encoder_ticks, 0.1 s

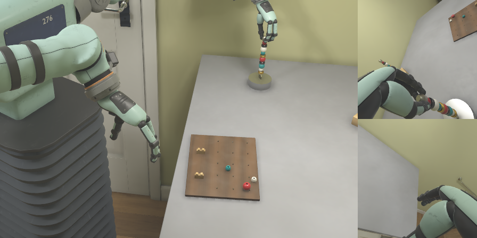R joints 101 66 -80 118 -135 89 -129, 483 -145 309, 0 0 -100, 100 0 0, 81, tips 13 -10 103, 18 89 104, 3 90 105. L joints 9 82 3 60 133 -84 -32, 403 643 180, 1 0 -100, -91 41 -1, 10, tips 14 -28 104, 20 -51 105, 5 -50 105. Torso joints 317. Base. Camera 923 -671 875, -44 67 -60, 84 55 0
3193,2804,1140,3386,513,3066,582,81,13,-10,103,18,89,104,3,90,105,2154,2976,2083,2730,3560,1093,1683,10,14,-28,104,20,-51,105,5,-50,105,317,0,0,2048

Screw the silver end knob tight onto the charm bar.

3193,2804,1140,3385,514,3066,582,81,13,-10,103,18,89,104,3,90,105,2280,2941,2036,2613,3609,924,1579,0,11,-43,99,19,-44,102,5,-44,102,316,0,0,2048
